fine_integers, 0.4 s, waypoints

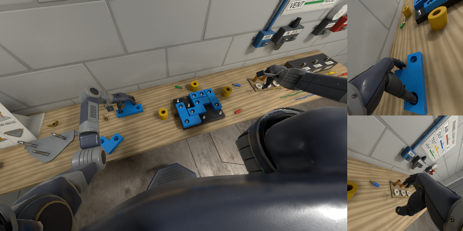R 412 -651 201, 20 -27 -94, 75 -57 33, 68, tips 15 5 125, 24 88 126, 7 88 126, -10 40 66, -22 39 59. L 595 144 25, 0 0 -100, -46 89 0, 93, tips 15 7 125, 24 -101 125, 7 -101 125, -10 -40 66, -21 -40 59. Base. Head -17 60. Camera 97 -22 661, 47 -15 -87, -30 -96 0
41195,-65109,20088,25182,12213,888,6789,1463,536,12455,2389,8821,12550,652,8829,12582,-1011,4030,6592,-2166,3942,5912,59472,14377,2513,-7441,30477,-28,9277,1497,701,12456,2358,-10091,12547,664,-10061,12510,-1002,-4018,6616,-2118,-3954,5929,0,0,0,-2998,10492

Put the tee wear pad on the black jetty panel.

41214,-65106,20079,25184,12214,887,6785,1505,523,12458,2386,8752,12538,649,8847,12584,-1015,4021,6592,-2138,3942,5884,59496,14399,2521,-7447,30471,-33,6986,1502,-694,12373,2348,-8549,12476,674,-9802,12509,-1009,-4017,6626,-2084,-3958,5933,-2,-16,3,-2983,10485
